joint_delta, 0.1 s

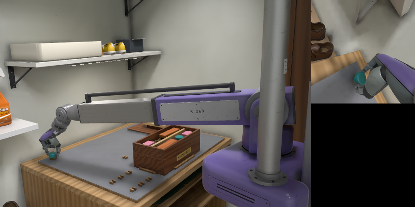R joints -23 83 314 -3 -45 -15, 885 348 43, 12 -17 -98, 82 57 0, 16, tips 15 22 122, 15 69 123, 6 36 86, -9 31 78, -18 32 70. Torso joints 694. Base. Camera -354 779 535, 74 -63 -22, -65 -76 -3

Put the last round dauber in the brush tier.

R500500500500500500484t501513497i501489498m500498496r500499496l502499496 B500500500
